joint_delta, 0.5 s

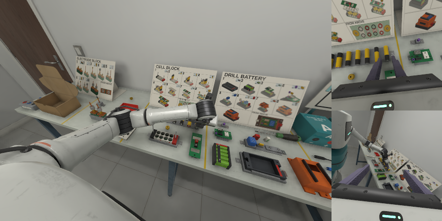R joints -19 51 65 113 -44 94 -59, 309 -356 339, 44 87 -21, 89 -38 26, 128. L joints 63 16 -69 89 -150 90 71, 610 74 62, 56 9 -82, 16 -99 0, 37. Torso joints 386. Base. Head 27 40. Camera 146 39 515, 68 35 -64, 46 -89 0

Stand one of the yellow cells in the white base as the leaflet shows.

R500499500500499500499500 L510503457465511450517500 E499500
